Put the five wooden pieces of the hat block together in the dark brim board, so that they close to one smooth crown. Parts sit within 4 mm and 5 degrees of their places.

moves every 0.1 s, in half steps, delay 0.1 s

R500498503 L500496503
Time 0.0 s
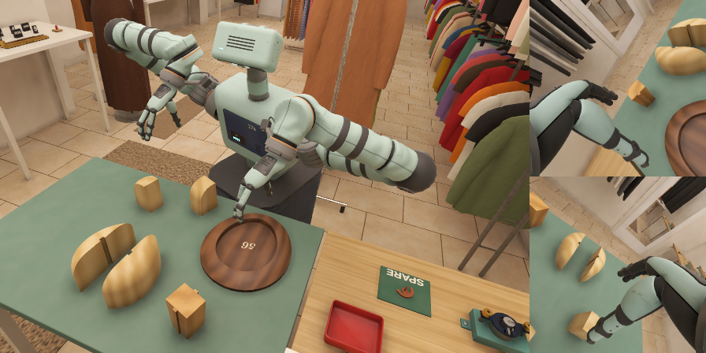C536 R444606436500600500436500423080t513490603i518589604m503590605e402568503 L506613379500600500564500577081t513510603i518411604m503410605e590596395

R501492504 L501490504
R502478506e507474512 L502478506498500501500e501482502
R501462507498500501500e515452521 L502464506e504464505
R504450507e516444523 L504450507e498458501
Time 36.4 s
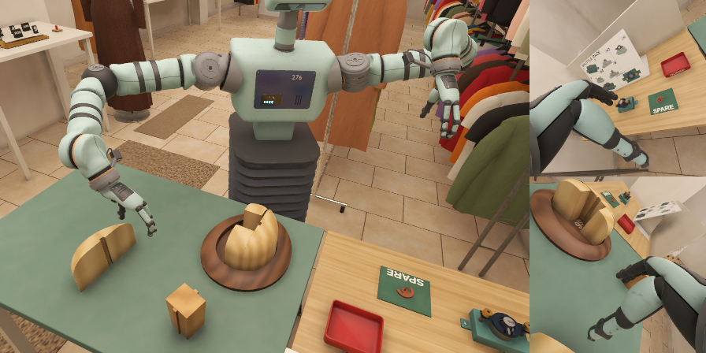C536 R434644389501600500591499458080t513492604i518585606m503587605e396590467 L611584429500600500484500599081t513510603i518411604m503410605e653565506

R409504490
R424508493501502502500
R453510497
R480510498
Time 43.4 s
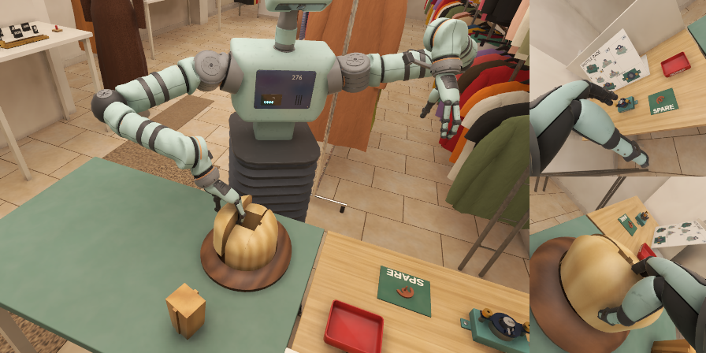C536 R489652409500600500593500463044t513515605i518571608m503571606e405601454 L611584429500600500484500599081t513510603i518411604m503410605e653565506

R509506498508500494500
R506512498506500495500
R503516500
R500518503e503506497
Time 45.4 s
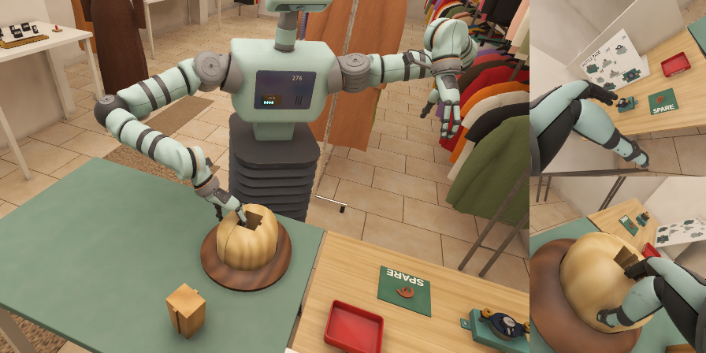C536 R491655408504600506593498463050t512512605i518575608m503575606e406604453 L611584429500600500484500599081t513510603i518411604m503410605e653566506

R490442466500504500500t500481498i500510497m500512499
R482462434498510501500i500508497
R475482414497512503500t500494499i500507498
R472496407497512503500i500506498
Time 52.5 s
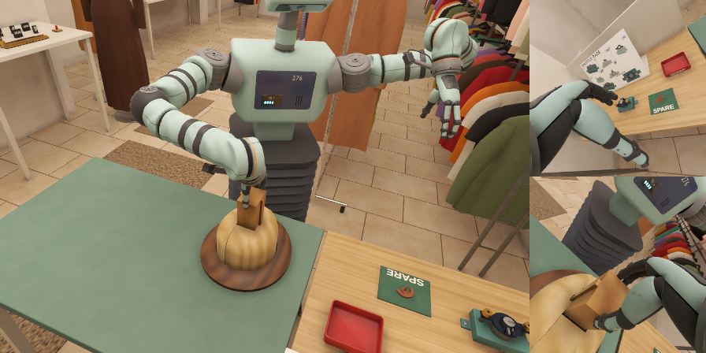C536 R504630404500600501537499593058t513504604i518575605m503575605e442585426 L611584429500600500484500599081t513510603i518411604m503410605e653566506

hold
hold
R498506501
R498516501
R497528503
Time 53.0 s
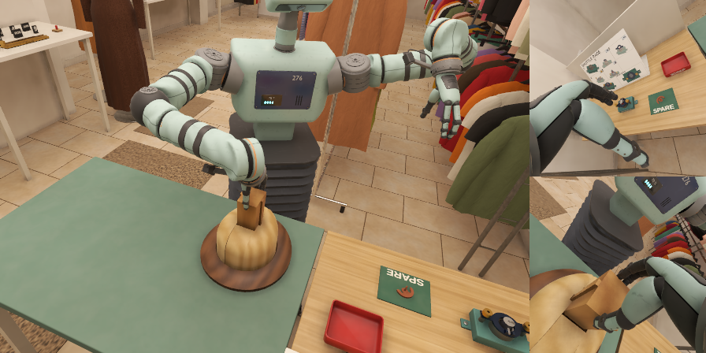C536 R505631405500600501537499593058t513504604i518575605m503575605e442586426 L611584429500600500484500599081t513510603i518411604m503410605e653565506

R497538503
R498540501
R500538503499500498500
R498536504
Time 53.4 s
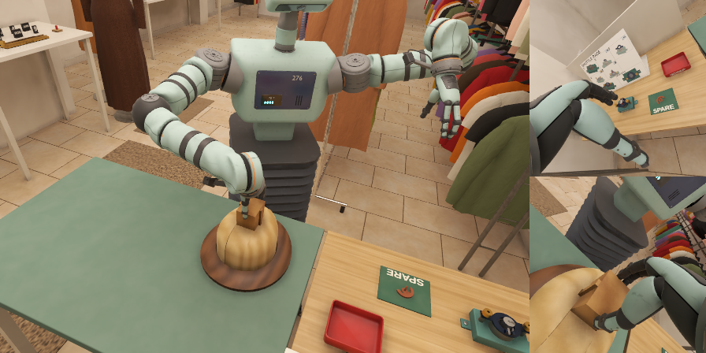C536 R504638404499600501537499593058t513504604i518575605m503575605e442590426 L611584429500600500484500599081t513510603i518411604m503410605e653566506

R497530503
R498520501
R498512501
hold
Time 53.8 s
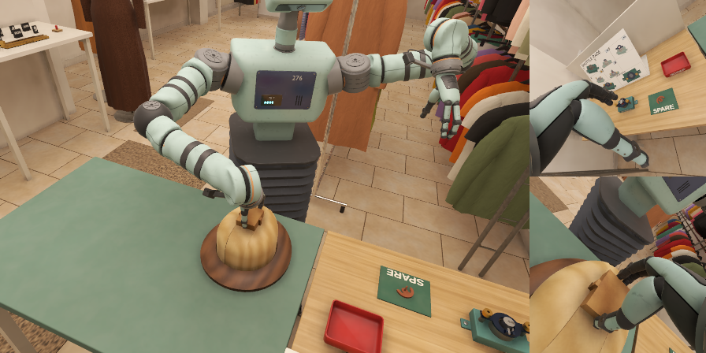C536 R504646404500600501537499593058t513504604i518575605m503575605e443594426 L611584429500600500484500599081t513510603i518411604m503410605e653565506

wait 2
Rt500514500i499491500m500495500
Rt500499500i500499500m500499500
Ri500501500m500501500
R500494503t500499500i500502500m500502500
R498478501t500499500i500502500m500503500
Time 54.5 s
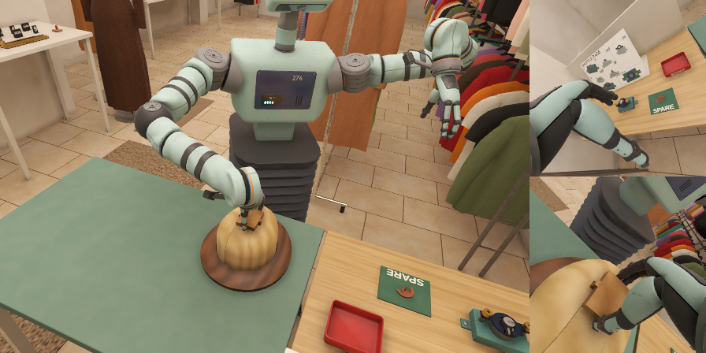C536 R504648404500600500537500593062t513502604i518576605m503576605e443595426 L611584429500600500484500599081t513510603i518411604m503410605e653566506

R498458501t500498500i500503500m500503500
R500434503t500492500i500508500m500508500
R498416504t500490499m500509500
R498412504t500493500i500506500m500506500
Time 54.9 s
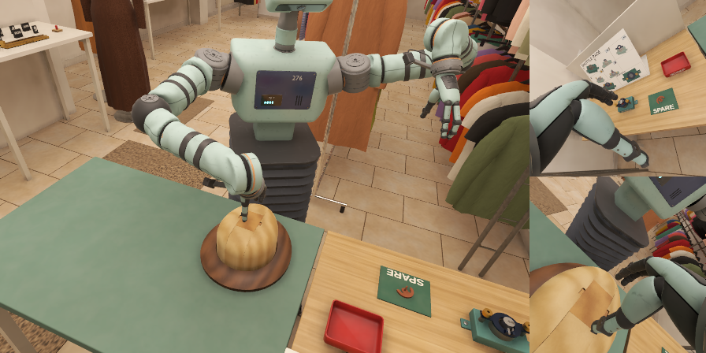C536 R504639404500600500537500593069t513499604i518580605m503580605e442590426 L611584429500600500484500599081t513510603i518411604m503410605e653566506

R498420501
R498442501
R498464501
R498482501
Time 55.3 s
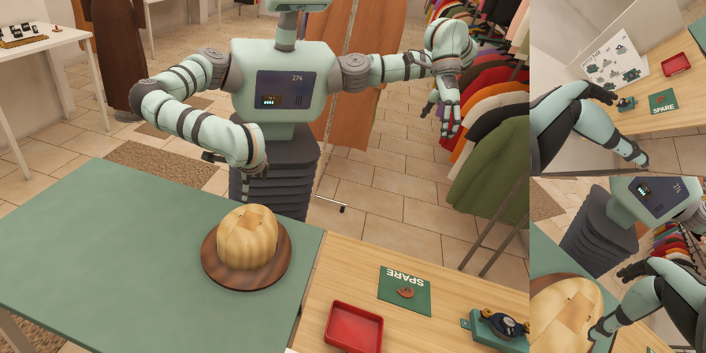C536 R504623404500600500537500593080t512492604i518587605m503586605e442581426 L611584429500600500484500599081t513510603i518411604m503410605e653566506

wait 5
R497498503
hold
hold
R498498504
hold
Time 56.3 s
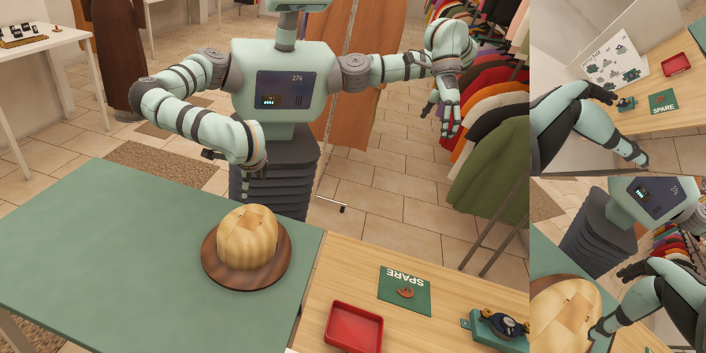C536 R504621404500600500537500593080t512492604i518586605m503586605e442580426 L611584429500600500484500599081t513510603i518411604m503410605e653566506

hold
hold
hold
hold
